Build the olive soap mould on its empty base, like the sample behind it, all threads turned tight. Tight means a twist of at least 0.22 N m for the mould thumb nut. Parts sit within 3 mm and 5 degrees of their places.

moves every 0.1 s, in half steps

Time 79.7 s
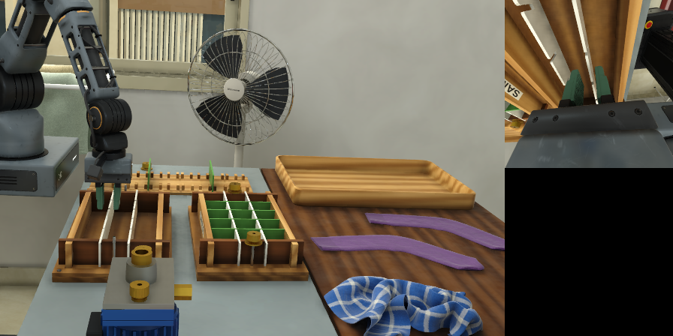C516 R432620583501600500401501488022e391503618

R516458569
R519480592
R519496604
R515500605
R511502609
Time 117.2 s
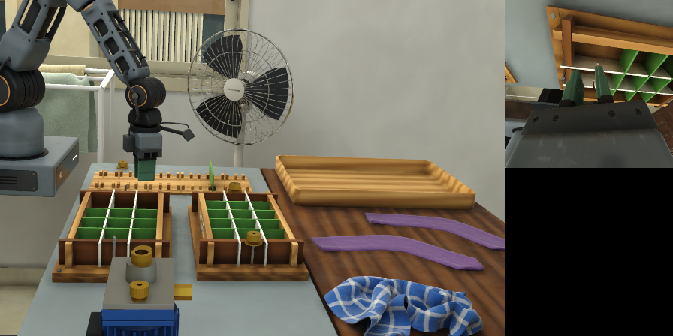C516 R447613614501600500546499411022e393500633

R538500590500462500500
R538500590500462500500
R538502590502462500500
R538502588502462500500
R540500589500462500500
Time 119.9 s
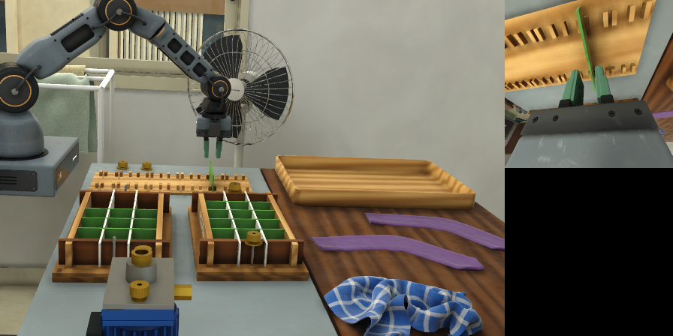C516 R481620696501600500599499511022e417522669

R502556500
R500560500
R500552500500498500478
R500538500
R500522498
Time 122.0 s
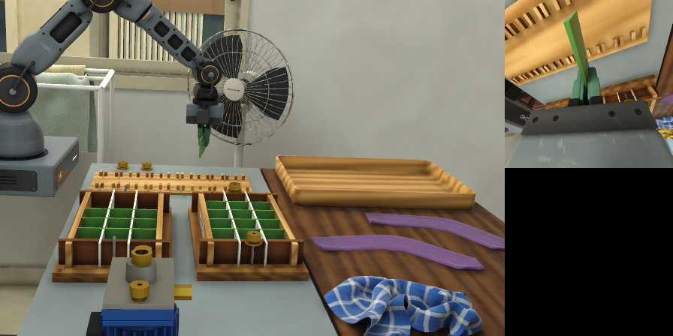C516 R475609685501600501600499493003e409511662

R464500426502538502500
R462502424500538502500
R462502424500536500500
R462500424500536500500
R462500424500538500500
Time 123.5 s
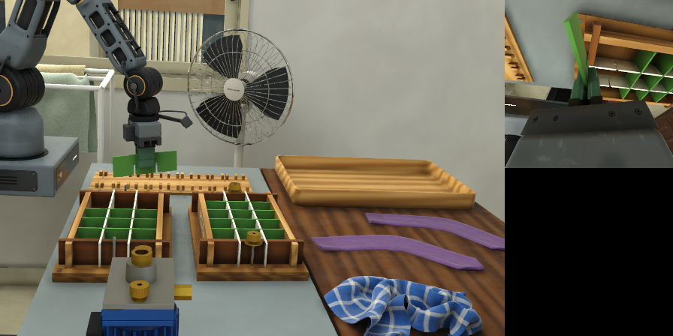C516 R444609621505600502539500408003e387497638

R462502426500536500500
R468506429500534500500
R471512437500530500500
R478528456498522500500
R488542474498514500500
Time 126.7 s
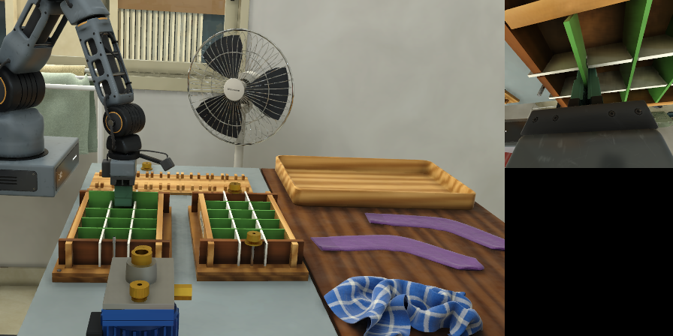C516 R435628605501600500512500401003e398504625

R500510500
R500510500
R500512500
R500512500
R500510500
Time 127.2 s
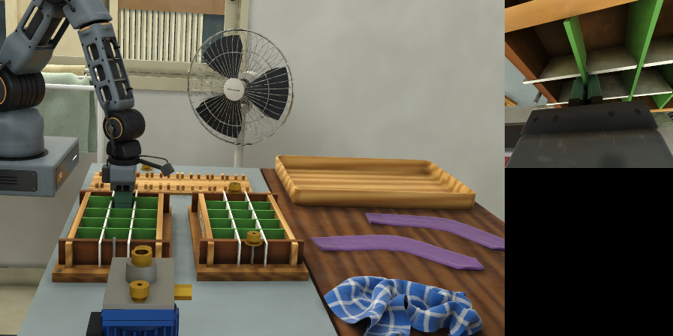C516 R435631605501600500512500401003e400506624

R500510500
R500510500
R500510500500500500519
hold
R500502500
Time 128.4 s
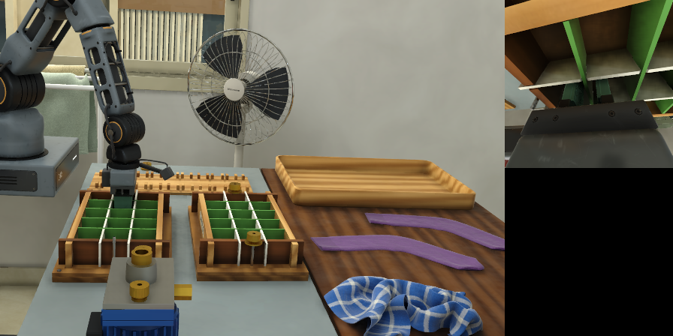C516 R435633605501600500512500401022e401507623

R500472500
R500448500
R499430504500498500500
R497428520500492500500
R494438540500484502500
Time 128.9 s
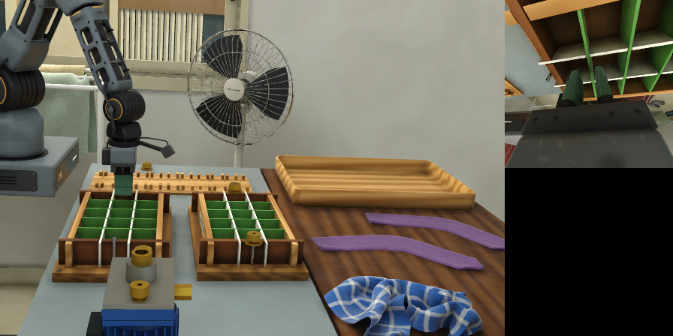C516 R435619606501600500514500401022e391500629

R493462562500474502500
R491484579502466500500
R489496587502462500500
R489500589500462500500
R487502589500460500500
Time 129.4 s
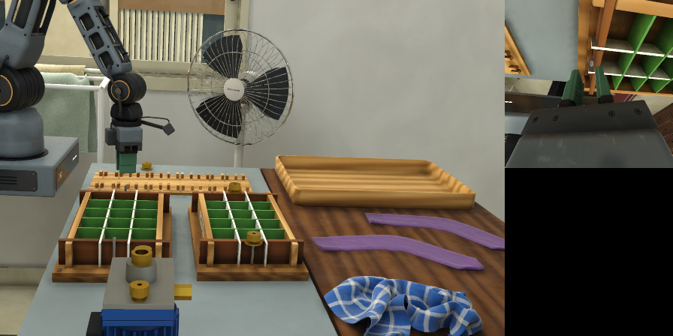C516 R433613627501600500543499410022e383495640

R487502589502460500500
R487500589502462500500
R487500591502462500500
R485502591502462500500
R485502589502462500500
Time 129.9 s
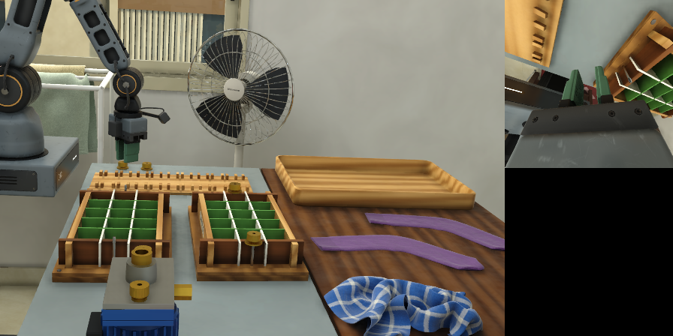C516 R429613649500600500570500429022e380494647

R485500589500460500500
R485500591500460500528
R483502590502462500500
R483502589502462500500
R483500590502462500500
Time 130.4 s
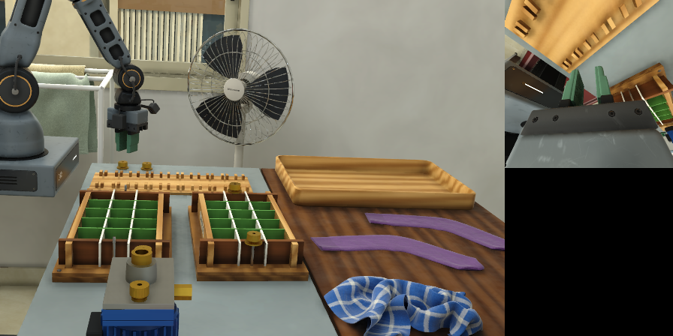C516 R424613675500600500593500462023e379494655

R483500589502462500500
R481502588502460500500
R481502590502460500500
R481500590502462500500
R481500588502462500500
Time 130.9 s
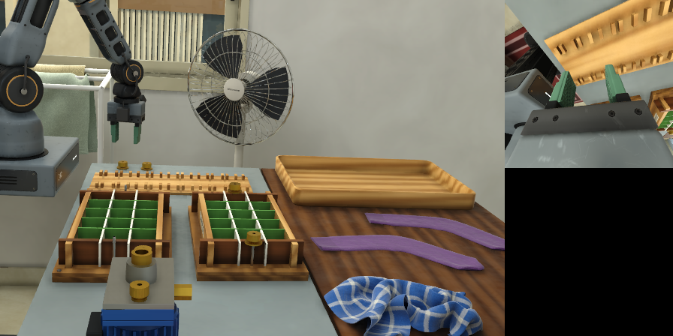C516 R419613699500600500600500497050e380496664

R479500588500462500500
R479502592500460500500
R479504588502462500500
R480512582502464500500
R482536566502472500500
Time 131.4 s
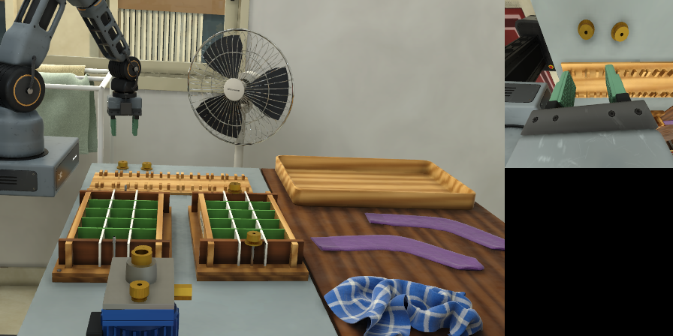C516 R413614722501600500595499532050e381501676

R487558549502480502500
R494564525500488500500
R499562508500496500500
R500544500
R500526500
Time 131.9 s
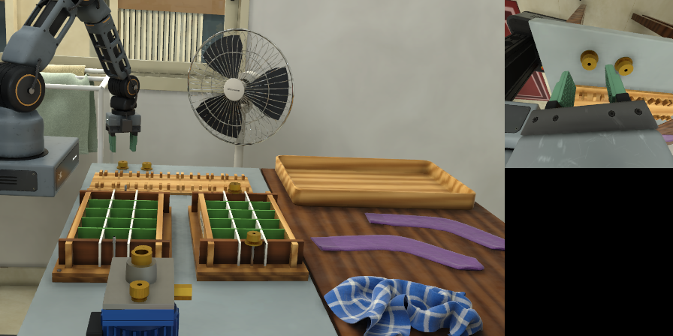C516 R411629729500600500591500542050e386509688

R500512500
hold
hold
hold
R500508500
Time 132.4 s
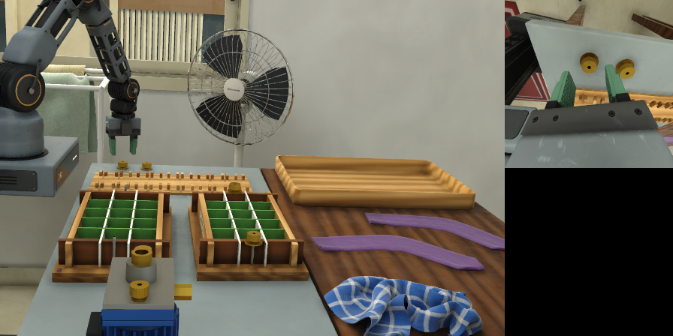C516 R411631729500600500591500541050e387510689

R502522500
R502536500
R500542500500498500470
R500534500
R500522500
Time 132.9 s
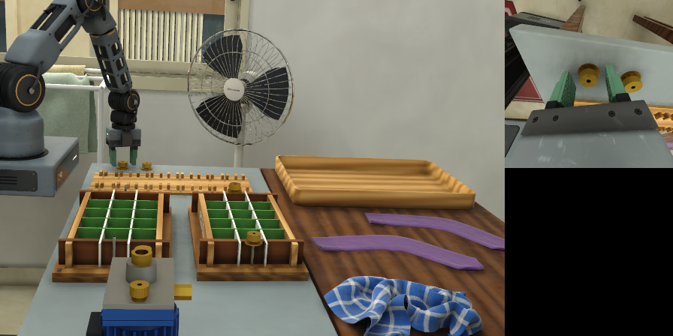C516 R412640729500600500591500542050e390515694

R500512500
hold
hold
hold
hold
hold
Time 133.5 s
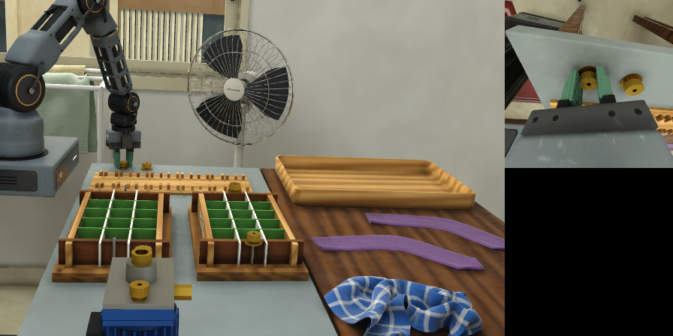C516 R412641729500600500591500542025e390516694

R500488500500500500493
R500472500500500500504
R500448498
R500428498
R501408496
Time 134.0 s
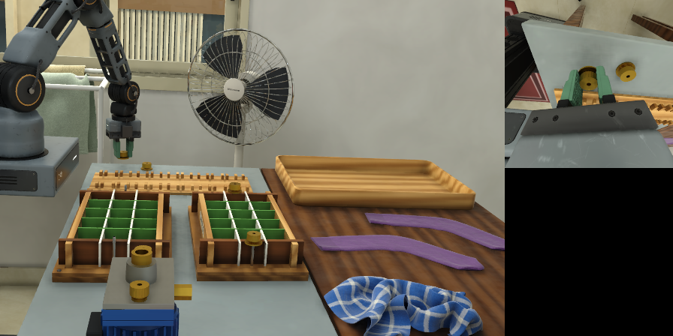C516 R412631729500600501591500542025e387510689

R502402488
R509418463500494500500
R515444438500490500500
R522470416500486500500
R524490400500482500500
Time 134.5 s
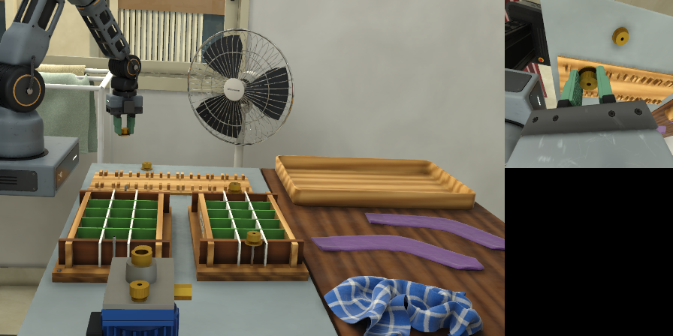C516 R415612717500600501588499548025e380499672

R526500393498482500500
R526502391498482500500
R524500392498482500500
R524500392498482500500
R524502392498482500500
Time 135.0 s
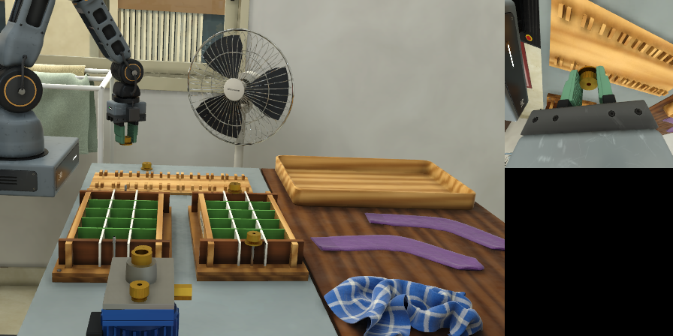C516 R421612690500600501579499561025e378495658

R524502390500482500500
R524500390500482498500
R522500390498480498500
R522502392498482500500
R522502390498482500500
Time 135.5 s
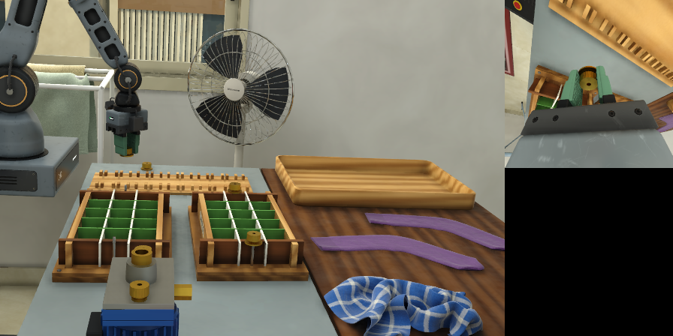C516 R427612658500600501567499575025e378494649

R522500388498482500500
R520500392498482500500
R519502396498482500500
R518504404498484500500
R515518427498488500500
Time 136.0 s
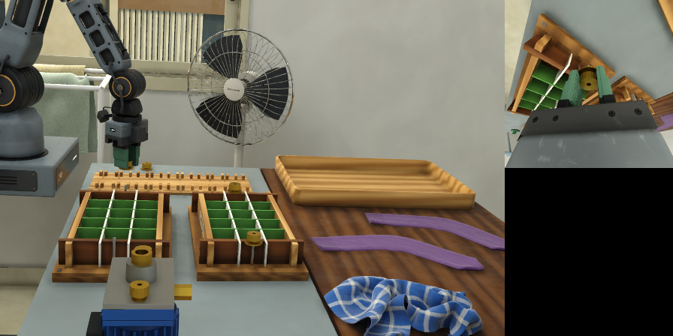C516 R432612632500600501555499584025e382495641

R509530451498492500500
R506530475
R501522490500498500500
R502512498
hold
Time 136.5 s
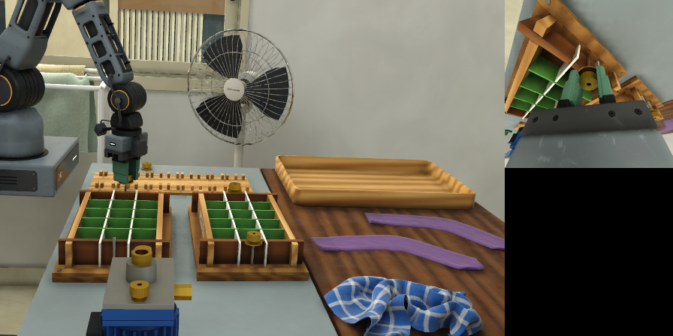C516 R433619623500600501550499586025e389498637

hold
hold
R500500500
R498502500
R498506500498500498500
R498508500
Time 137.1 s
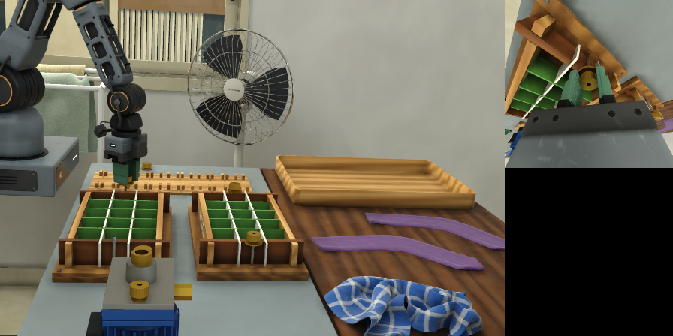C516 R433620623501600500550500586025e389498637

R498508502500500500500
R500508500
R500508500
R500508500
R500508500
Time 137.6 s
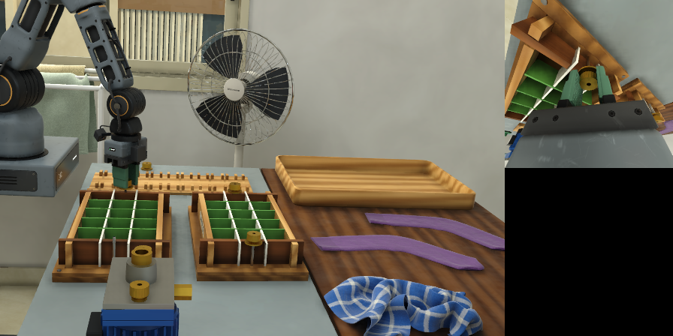C516 R433622623501600500550499586025e391499636

R500508500
R500506500
hold
hold
R500506500500522500500
R500506500500550500500
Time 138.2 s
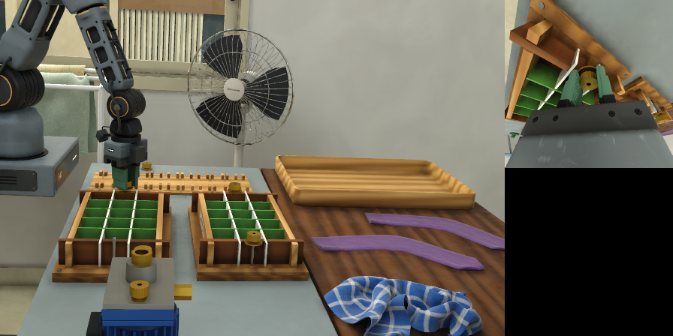C516 R433622623501600500555500583025e392499636

R500506500500578500500
R500506500500600500500
R502506500500610500500
R502506500500614500500
R502506500500612500500
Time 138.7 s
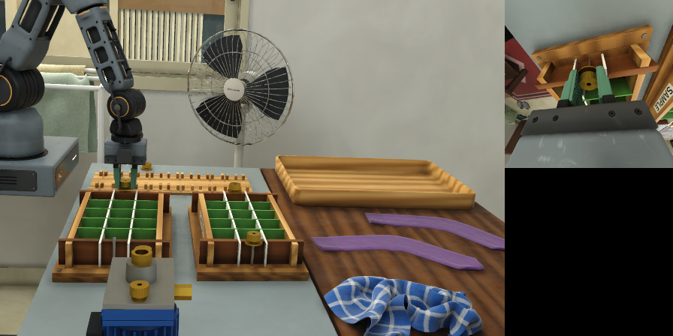C516 R433622623501600500600499509025e392499636

R500506500500612500500
R500506500500614498500
R502506500500612498500
R502506500502612500500
R502504500502612500500
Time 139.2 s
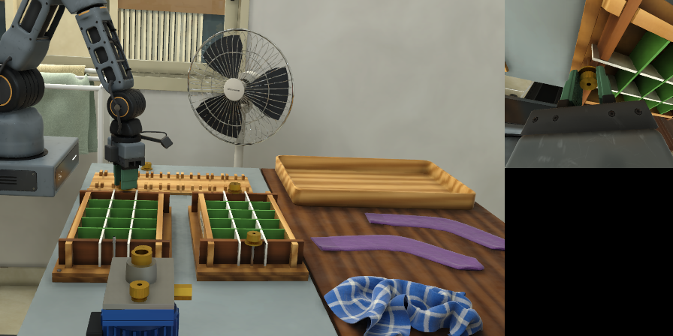C516 R433623623501600500559499419025e392499636

R502504500500614500500
R502504500500614500500
R502504500500612498500
R502504500500614498500
R502504500502614500500
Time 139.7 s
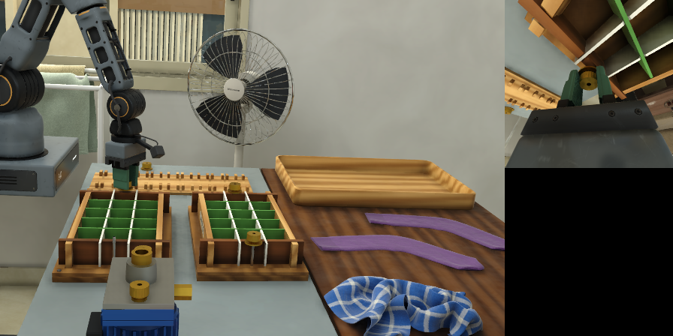C516 R433623623501600500450500414025e392499636

R500504500502614500500
R502504500500610500500
R502504500500612500500
R502504500500612498500
R502504500500614498500
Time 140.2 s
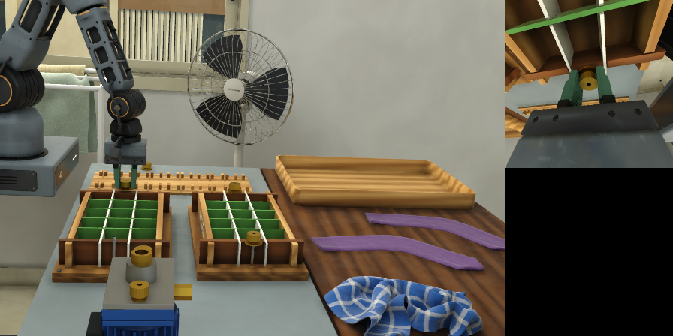C516 R433623623501600500401501489025e392499636

R502504500500612500500
R502504500500612500500
R502504500500614498500
R502504500500614498500
R502504500500614500500
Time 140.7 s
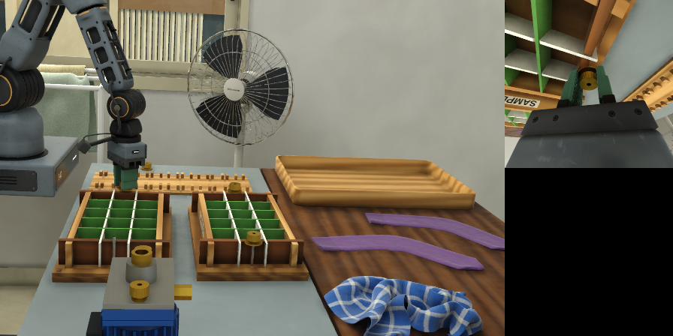C516 R433623623501600500440501580025e392499636

R502504500500610500510
R502504500500590498500
R502504500500562498500
R500502500500520500500
R500500500500482500500
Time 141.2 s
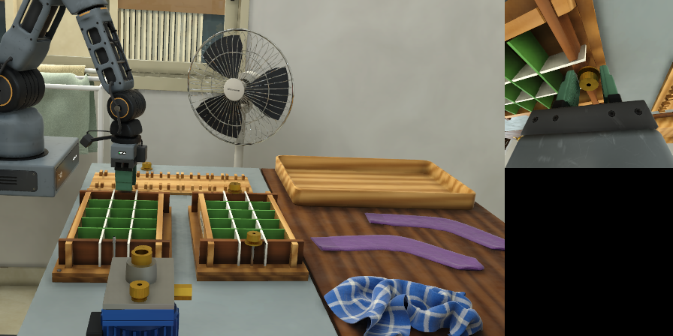C516 R433623623501600500502500600035e393499636

R500496500500458500500
R500498500500446500500
R500500500500422500500
R500500500500402500500
R500500500500392500500
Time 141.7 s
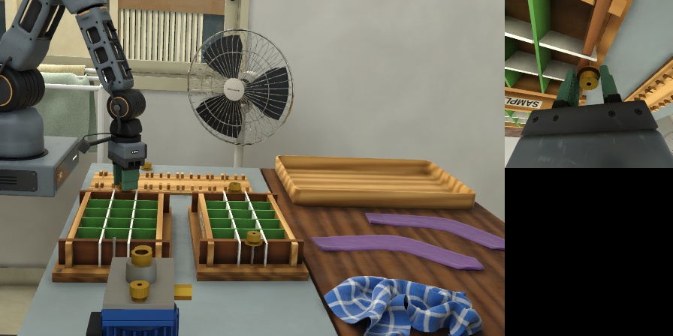C516 R433623623501600500435501576035e392499636

R500500500500388500500
R500500500500390500500
R500500500500390500500
R500500500500390500500
R500500500500390500500
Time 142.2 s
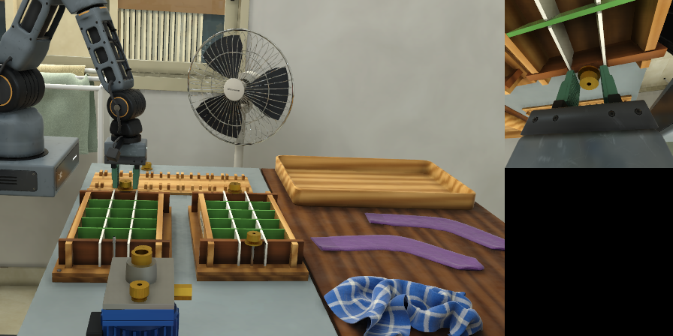C516 R433623623501600500402501482035e392499636

R500500500500390500500
R500500500498390500500
R500500500498388500500
R500500500500390500500
R500500500500390500500
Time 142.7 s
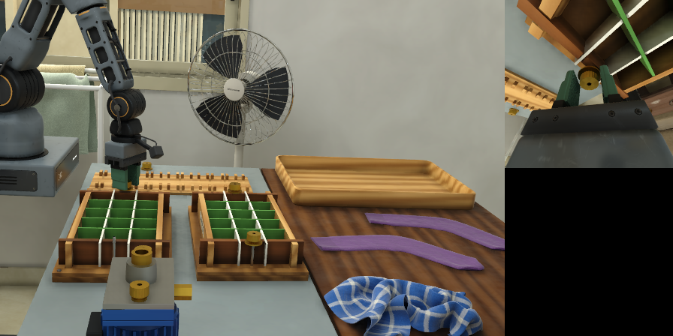C516 R433623623501600500456500410035e392499636

R500500500500388500500
R500500500500388500500
R500500500500390500500
R500500500500390500500
R500500500498388500500
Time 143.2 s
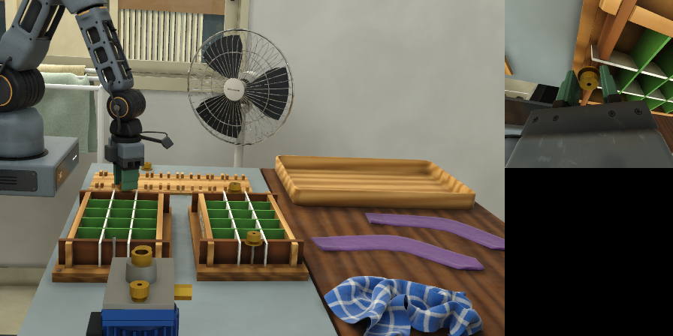C516 R433623623501600500563500422035e392499636

R500500500498388500500
R500500500500390500500
R500500500500390500500
R500500500500390500500
R500500500500390500500
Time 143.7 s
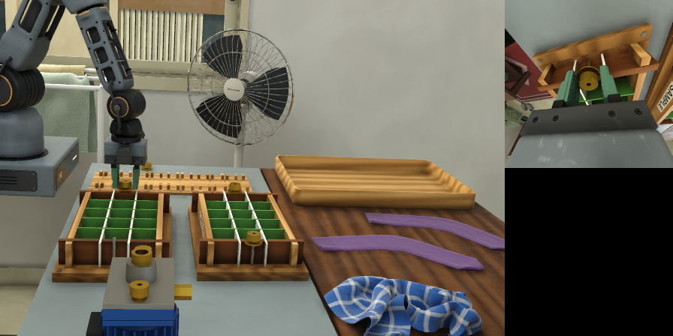C516 R433623623501600500600499505035e392499636

R500500500500394500485
R500500498498412500500
R500500500498436500500
R500500500500466500500
hold
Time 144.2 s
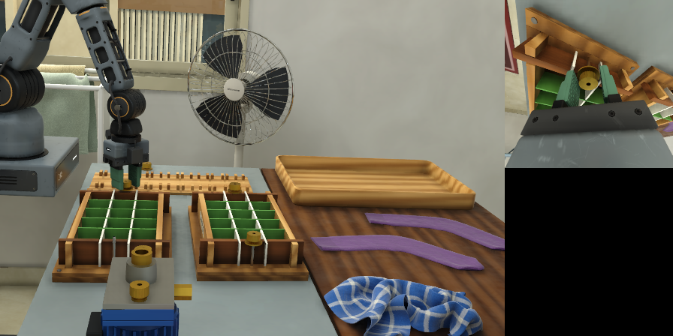C516 R433623623501600500573499568035e392499636

R500500500500498500500
hold
hold
hold
R500500500500522500500
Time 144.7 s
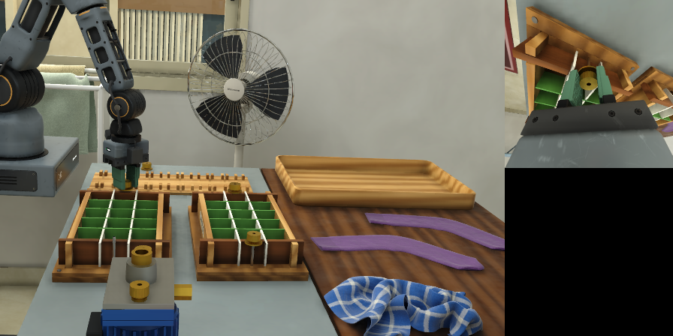C516 R433623623501600500574500568026e392499636

R500500500500548500493
R500500500500576500500
R500500500500594500500
R500500500500602500500
R500500500500604498500
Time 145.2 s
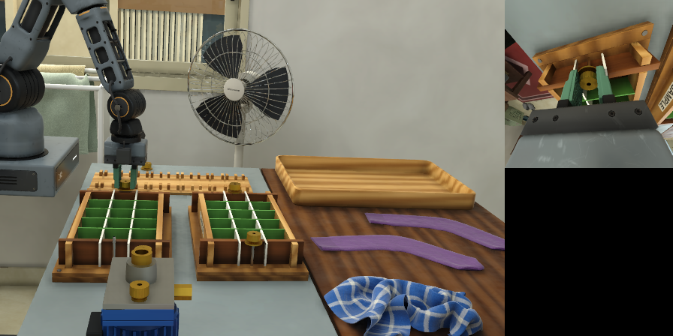C516 R433623623501600500600499494025e392499636

R502500500500606498500
R502500500502606500500
R502500500502606500500
R500500500500606500500
R500500500500606500500
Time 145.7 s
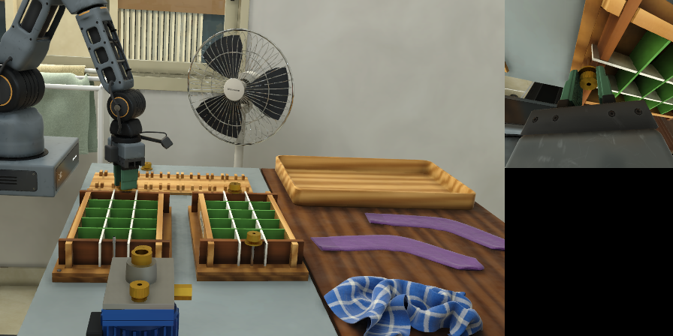C516 R433623623501600500550499414025e392499636

R500500500500606500504
R502500500500606500500
R502500500500606500500
R502500500500604498500
R502500500500606498500
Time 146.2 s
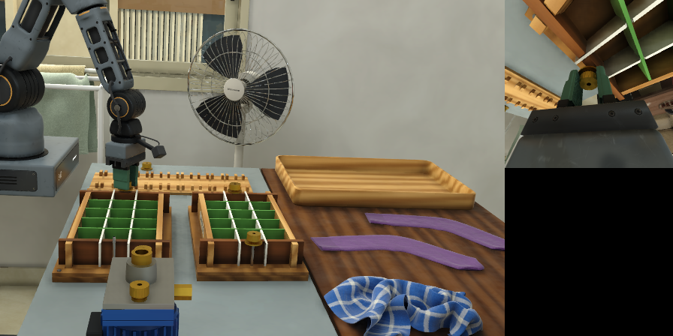C516 R433623623501600500455500411025e392499636

R500498500500606500500
R500498500502604500500
R500498500500606498500
R502498500500606500500
R502498500500606500500
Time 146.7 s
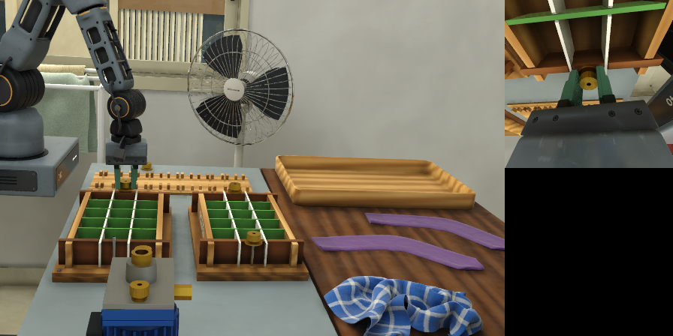C516 R433623623501600500401501488025e392499636

R502498500500606498500
R500498500500606498500
R500498500500606500500
R500498500500604500500
R500498500500606498500
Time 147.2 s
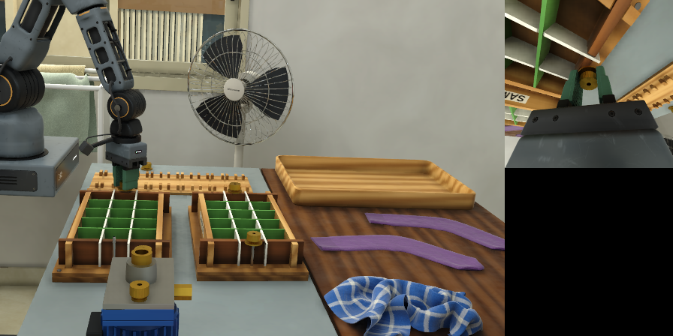C516 R433623623501600500436501577025e392499636

R502498500500606498500
R500498500500602500510
R500498500500584500500
R500498500500556500500
R500498500500510500500
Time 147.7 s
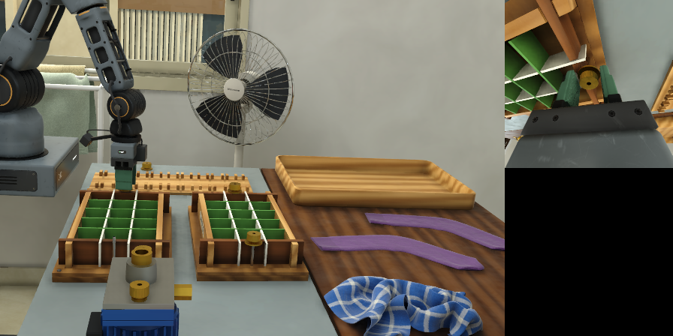C516 R433623623501600500502500600035e392499636

R500500500500464500500
R500500500500424500500
R500500500500400500500
R500500500500392500500
R500500500500388500500
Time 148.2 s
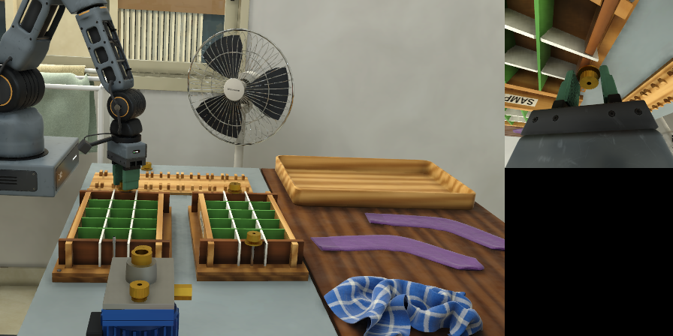C516 R433623623501600500430501571035e392499636

R500500500500390500500
R500500500500388500500
R500500500500390500500
R500500500500390500500
R500500500500390500500
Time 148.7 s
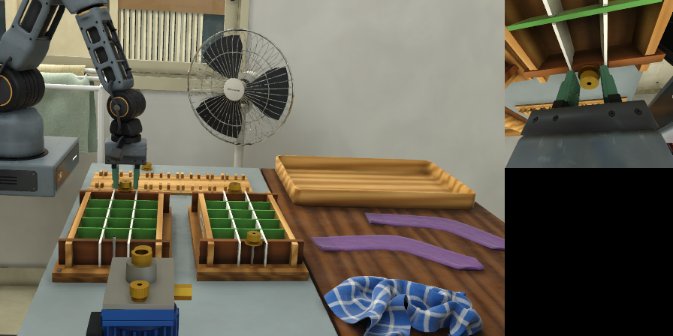C516 R433623623501600500403501475035e392499636

R500500500500390500500
R500500500500388500500
R500500500498388500500
R500500500498390500500
R500500500500388500500
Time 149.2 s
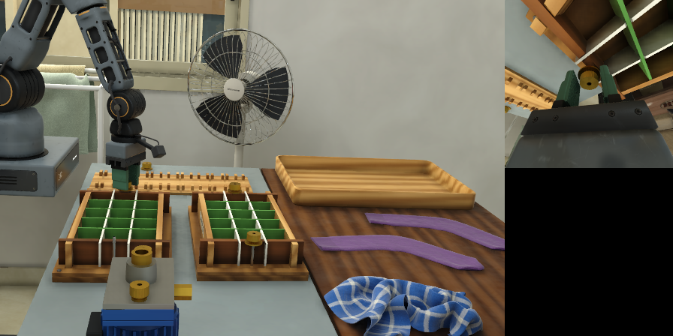C516 R433623623501600500463500407035e392499636

R500500500500388500500
R500500500500390500500
R500500500500390500500
R500500500500390500500
R500500500498388500500
